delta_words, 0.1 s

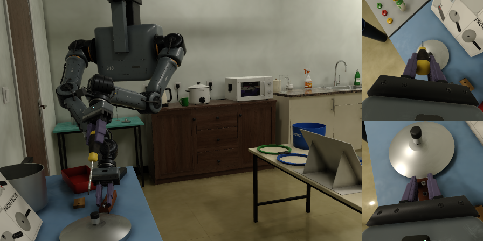R -289 463 1060, 3 71 -71, -100 0 -4, 26. L -279 225 985, -1 79 -62, -82 35 46, 29. Base. Camera 513, -1 17 98, 100 4 0

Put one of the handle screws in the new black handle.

R right 0 close 25 L right 0 tipaway 0 close 29 B500500500
